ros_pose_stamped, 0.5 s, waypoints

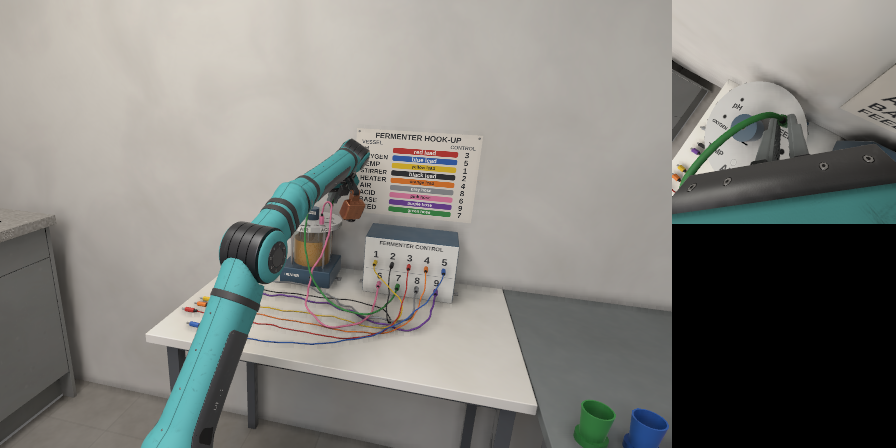R 1044 9 285, 44 44 -78, 71 -70 2, 12. Camera -336 -468 652, 91 30 -30, 33 -94 4
pose: {position: {x: 1.0442, y: 0.0092, z: 0.2855}, orientation: {x: -0.869, y: -0.368, z: -0.306, w: 0.121}}
gripper: {position: 0.0118}

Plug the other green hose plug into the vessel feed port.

pose: {position: {x: 1.0460, y: 0.0095, z: 0.2681}, orientation: {x: -0.877, y: -0.351, z: -0.306, w: 0.122}}
gripper: {position: 0.0000}
